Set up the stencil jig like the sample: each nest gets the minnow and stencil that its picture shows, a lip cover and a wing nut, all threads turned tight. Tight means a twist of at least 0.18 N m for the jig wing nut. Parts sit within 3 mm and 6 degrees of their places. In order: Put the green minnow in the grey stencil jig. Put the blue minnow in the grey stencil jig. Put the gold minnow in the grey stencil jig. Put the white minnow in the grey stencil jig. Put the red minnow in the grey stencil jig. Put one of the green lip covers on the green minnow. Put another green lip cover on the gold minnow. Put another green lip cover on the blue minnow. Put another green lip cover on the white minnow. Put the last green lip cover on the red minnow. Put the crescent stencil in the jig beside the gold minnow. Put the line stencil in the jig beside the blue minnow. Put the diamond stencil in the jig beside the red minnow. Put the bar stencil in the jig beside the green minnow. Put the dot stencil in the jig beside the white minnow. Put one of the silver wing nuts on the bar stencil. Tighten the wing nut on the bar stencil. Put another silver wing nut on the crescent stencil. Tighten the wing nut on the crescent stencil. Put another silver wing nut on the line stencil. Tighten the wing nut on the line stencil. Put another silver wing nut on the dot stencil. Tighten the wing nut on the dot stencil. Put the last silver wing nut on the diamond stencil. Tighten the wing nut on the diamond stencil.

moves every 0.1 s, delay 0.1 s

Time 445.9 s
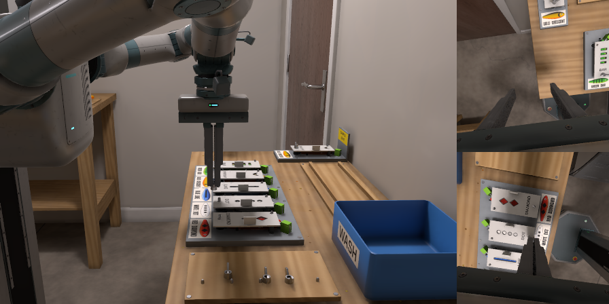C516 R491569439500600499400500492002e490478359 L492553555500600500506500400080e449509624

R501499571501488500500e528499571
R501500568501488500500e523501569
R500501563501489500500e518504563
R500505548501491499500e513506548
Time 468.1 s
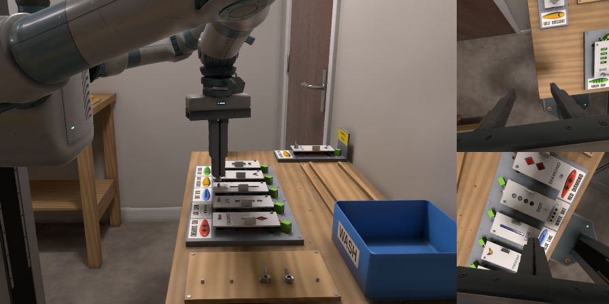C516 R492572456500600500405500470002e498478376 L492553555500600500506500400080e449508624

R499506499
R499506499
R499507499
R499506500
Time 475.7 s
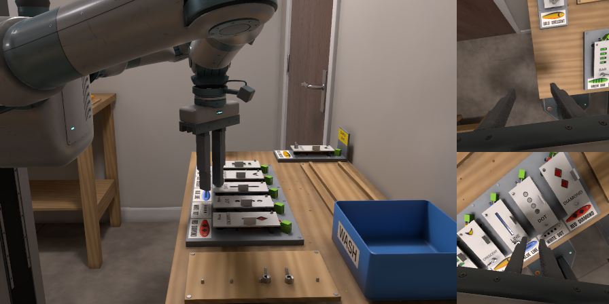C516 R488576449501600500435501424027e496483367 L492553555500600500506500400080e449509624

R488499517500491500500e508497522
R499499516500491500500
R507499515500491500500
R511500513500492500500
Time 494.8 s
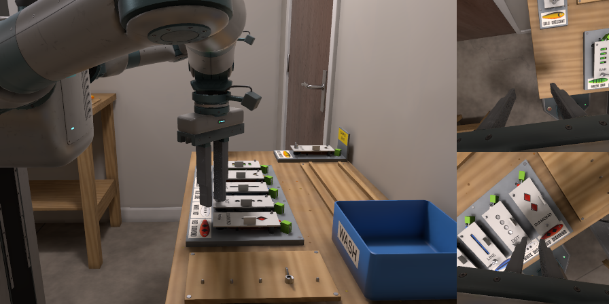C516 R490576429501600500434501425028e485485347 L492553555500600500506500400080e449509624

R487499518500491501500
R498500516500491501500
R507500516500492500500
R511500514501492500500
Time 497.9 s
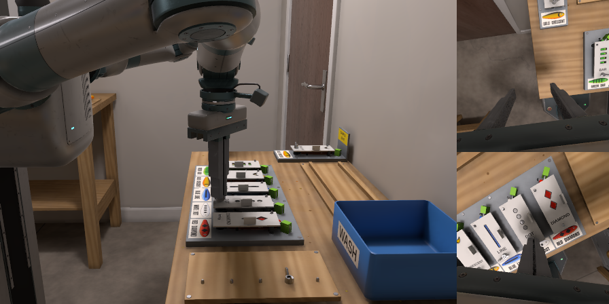C516 R493576436500600500437500423002e490485355 L492553555500600500506500400080e449509624

R499499500500561500500e499493502
R499499499500562500500
R498499499500552500500
R498499499500534499500
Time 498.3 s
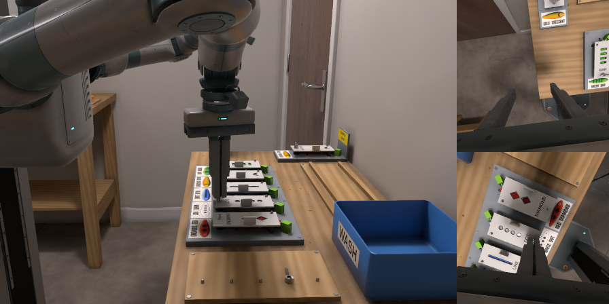C516 R493576436500600500402500479003e490482356 L492553555500600500506500400080e449509624

hold
R498499499500507500500
hold
hold
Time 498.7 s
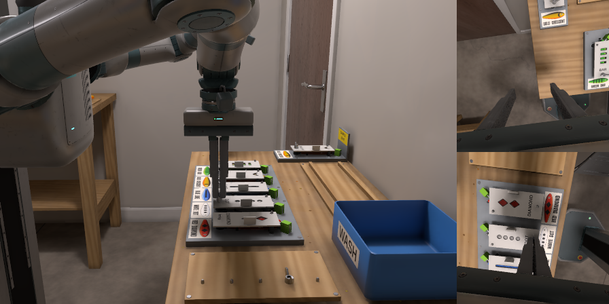C516 R494576437500600500400500499003e490482356 L492553555500600500506500400080e449509624

R498499499500502500513
hold
R499499499500501500500
hold
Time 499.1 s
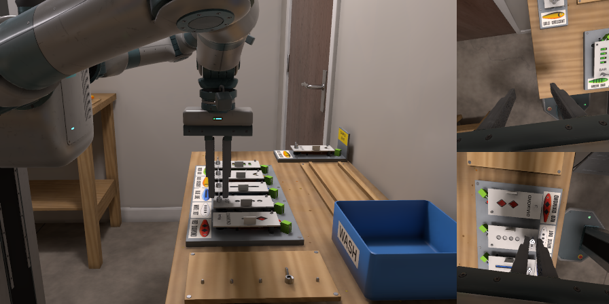C516 R493576436500600500400500501016e490482356 L492553555500600500506500400080e449509624

hold
hold
R499492500e498493499
R500485497
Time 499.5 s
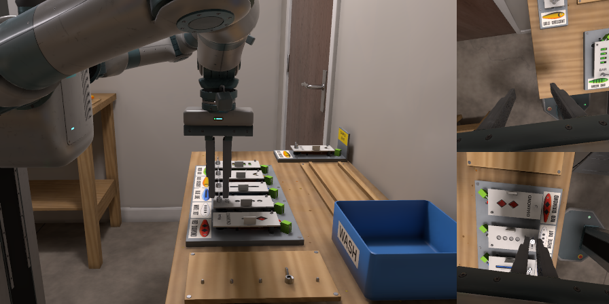C516 R493576436500600500400500501016e490482356 L492553555500600500506500400080e449509624

R506483484500498500500
R512486468500496500500
R520491453500495500500
R524495442500494500500e466512453
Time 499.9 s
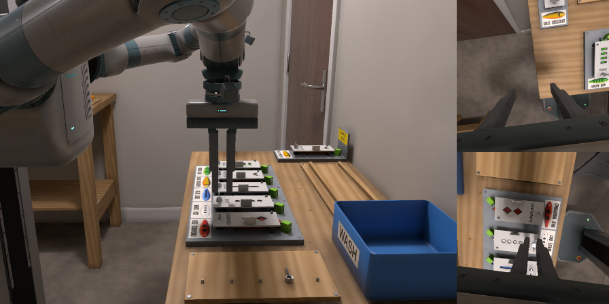C516 R496571431500600500400500499016e486480351 L492553555500600500506500400080e449509624

R526498437500493500500e463514453
R527499435500493500500e462516455
R527500435500493500500e464517461
R528500435499493500500e468517467
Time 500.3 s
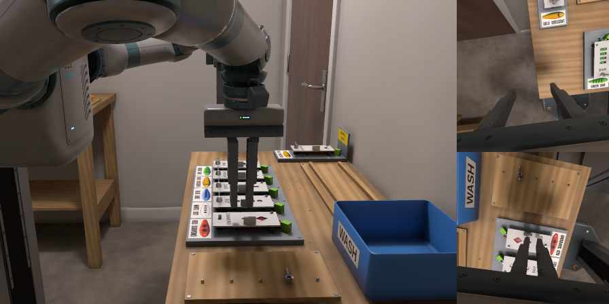C516 R505570410500600501400500491016e474485335 L492553555500600500506500400080e449509624

R528500435499493499500e470515472
R527500436499493499500
R526505439499493499500
R523510445499494500500
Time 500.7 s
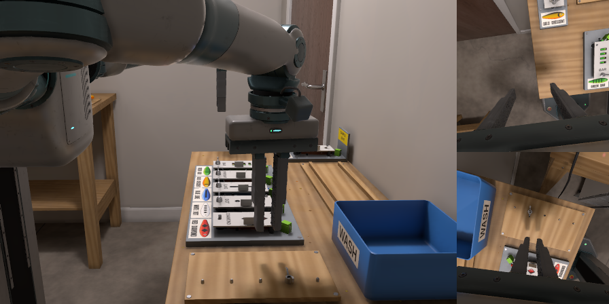C516 R515570389500600501401500483016e463490324 L492553555500600500506500400080e449509624

R516516461499495500500
R509518478
R503514491499498499500
R501507497
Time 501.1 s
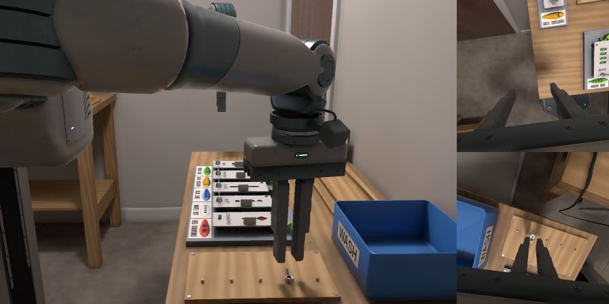C516 R520576377499600500402499478016e458495320 L492553555500600500506500400080e449509624

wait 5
R499499501
hold
hold
hold
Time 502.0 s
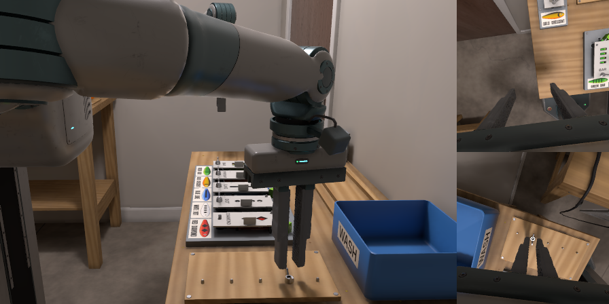C516 R521577377500600500403500477016e458496320 L492553555500600500506500400080e449509624

R499502500500501500500
R499505499500502500500
R499508499
R499509499
R499509500e503500502
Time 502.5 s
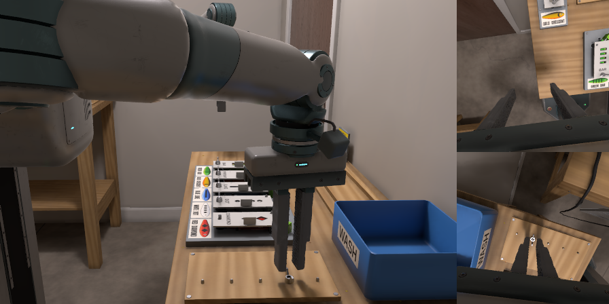C516 R520578377500600500402500479016e458496320 L492553555500600500506500400080e449509624

R499507500
hold
R500501500
hold
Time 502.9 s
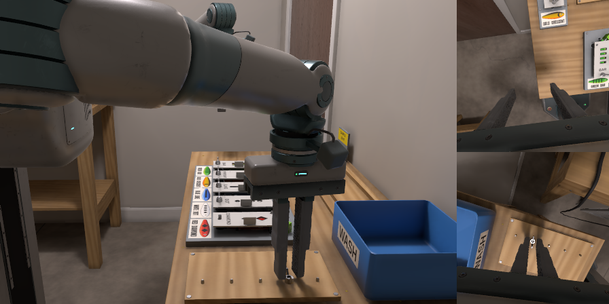C516 R520581376500600500402500479016e459497320 L492553555500600500506500400080e449509624

R499500500
hold
R499500501500500500484
hold
hold
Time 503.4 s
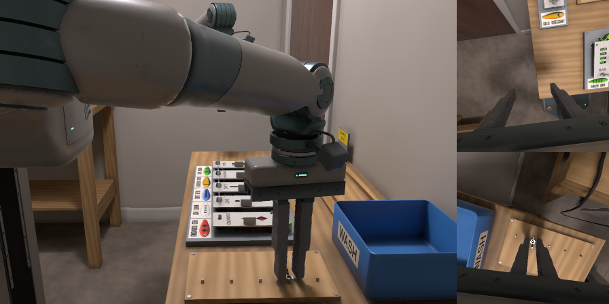C516 R521582376500600500402500479003e459497320 L492553555500600500506500400080e449509624

R499499500
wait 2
R499492500
R498484501
R495472507500499500500
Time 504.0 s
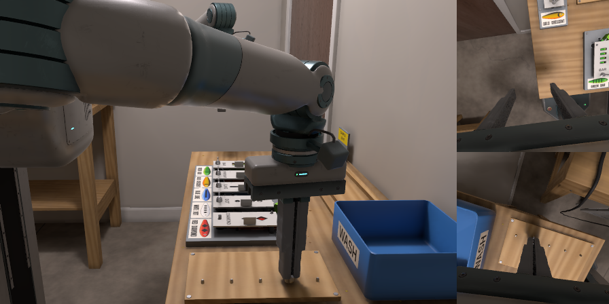C516 R521581376500600500402500479002e459497320 L492553555500600500506500400080e449509624

R489465515500498500500
R481470529
R472480541500497500500e509485509
R466490550500497500500e515486513
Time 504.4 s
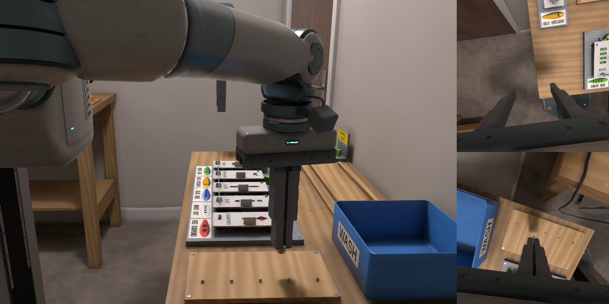C516 R517571382500600500403500477002e458493321 L492553555500600500506500400080e449509624

R464495554501497500500e519486517
R463498556501497501500e524487520
R463499555501496501500e527487524
R464500552e529487528
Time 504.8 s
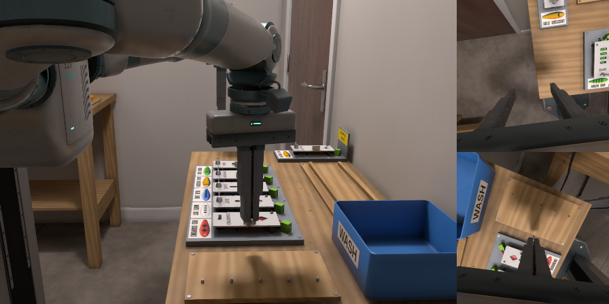C516 R505569400501600499404500474002e464488326 L492553555500600500506500400080e449509624

R467502548501497501500
R474505536
R483508523501498500500
R491506511
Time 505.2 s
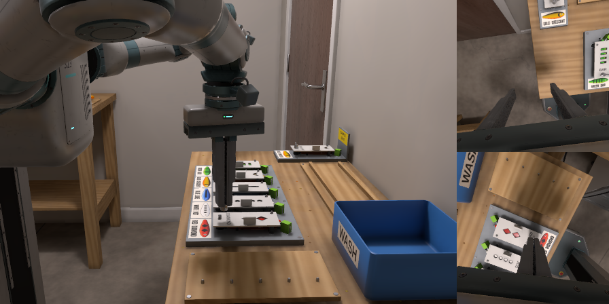C516 R495570415500600500404500471002e473484334 L492553555500600500506500400080e449509624

hold
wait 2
R499500500
hold
hold
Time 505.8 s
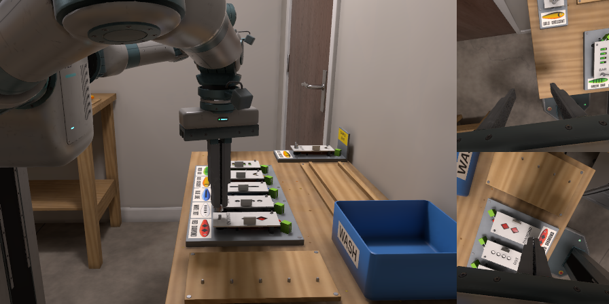C516 R494572417500600500405500470002e475485336 L492553555500600500506500400080e449509624

hold
R499500499
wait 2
R500501499
R500503499
R500505499
R499506499
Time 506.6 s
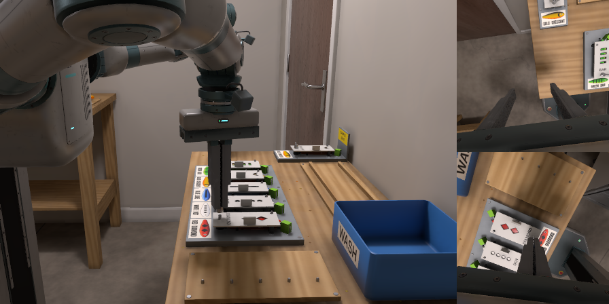C516 R494573416500600500405500470002e475485336 L492553555500600500506500400080e449509624

R499506500
R499506500
R499504500
hold
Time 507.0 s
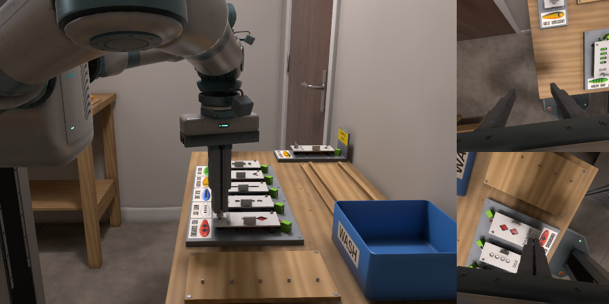C516 R494575417500600501405500470002e475487336 L492553555500600500506500400080e449509624

hold
R499501499500523500500e501497503
R499501499500545500500
R499501499500562500500
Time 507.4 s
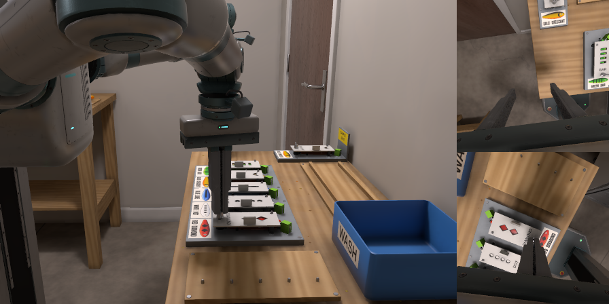C516 R494575417500600501403500475002e475487336 L492553555500600500506500400080e449509624

R499501499500564500525e501496503
R498501499500548501500
R499501499500527500500
hold
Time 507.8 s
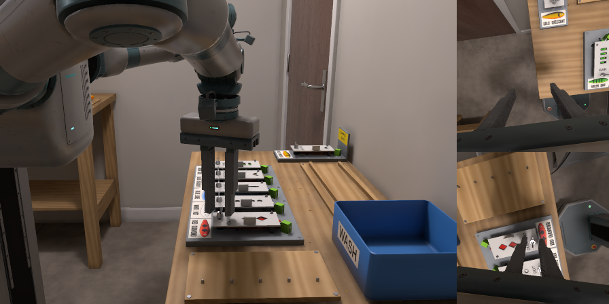C516 R494575416500600500408500539027e475485337 L492553555500600500506500400080e449509624

R499499500
R499498500
R498497499
R492498492500497500500
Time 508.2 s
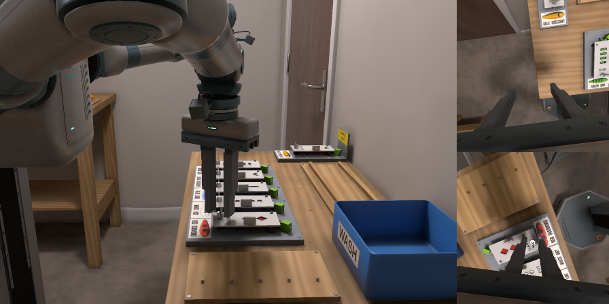C516 R494575416500600500412500548027e475485337 L492553555500600500506500400080e449509624

R486498487500495500500
R482499489500493500500
R481499495500492500500
R481500502500491500500
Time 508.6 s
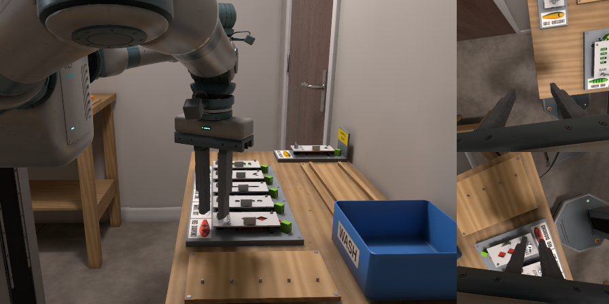C516 R491575414500600500410500544027e472486333 L492553555500600500506500400080e449509624

R482500506500491500500
R487500514500491501500e512494513
R496499520500491501500
R504499525500491500500
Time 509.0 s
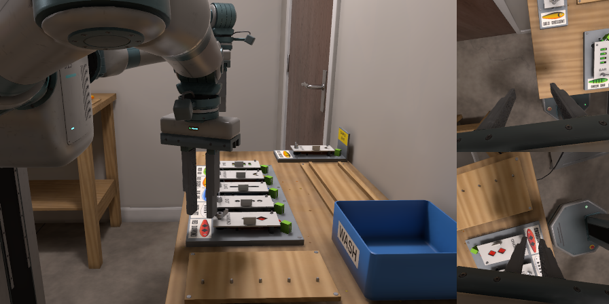C516 R486575415500600500406500535027e473485334 L492553555500600500506500400080e449509624

R507499525500491500500
R511499517500491500500
R514500507500492500500
R516500498501492500500
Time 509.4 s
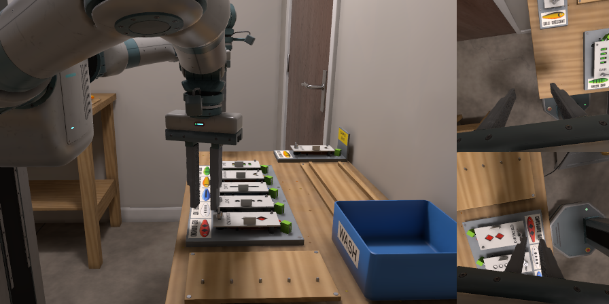C516 R488575422500600500403500525027e480483342 L492553555500600500506500400080e449508624

R517500493501492500500
R512500486501491499500
R505499478500491499500
R498499472500491500500e478505476
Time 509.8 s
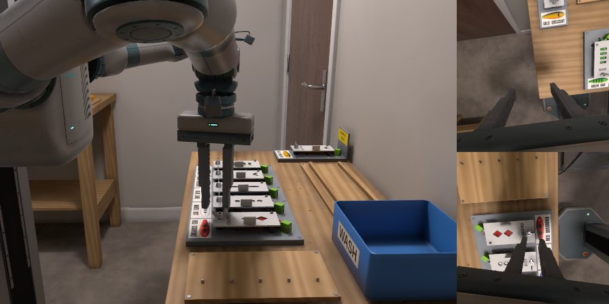C516 R493575421500600500401500516027e479485340 L492553555500600500506500400080e449508624

R495499470499492500500
R490500477500492500500
R485500487500492500500
R482500494500492500500
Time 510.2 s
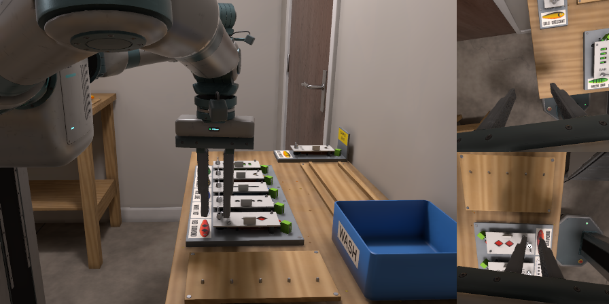C516 R492575413500600500400500506027e472487333 L492553555500600500506500400080e449509624

R481499499499492500500
R484499508499491500500
R489499517500491500500
R494500524500491500500e522492523
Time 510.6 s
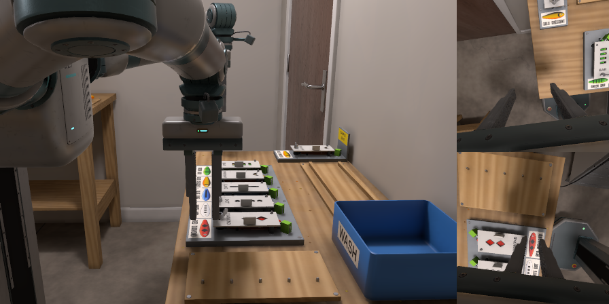C516 R487575412500600500400500497027e470487331 L492553555500600500506500400080e449509624

R497500526500491501500
R503500521500491500500
R510499513500492500500
R515499506501492500500
